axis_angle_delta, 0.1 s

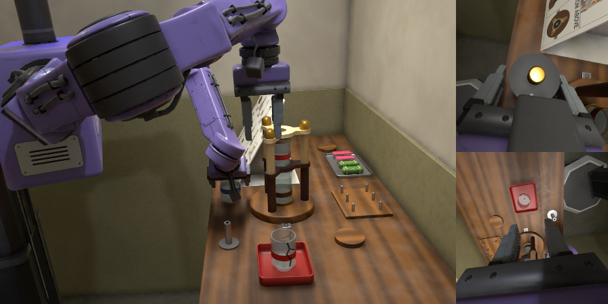R 423 -260 312, 0 0 -100, -96 28 0, 42. L 448 73 63, 22 67 -71, 95 -31 0, 84. Camera 173 -906 541, 25 90 -36, 95 -29 -7

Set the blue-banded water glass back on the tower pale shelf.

right position: 0.0 0.0 0.0
left position: 0.0 0.0 0.0; gripper: 5.4
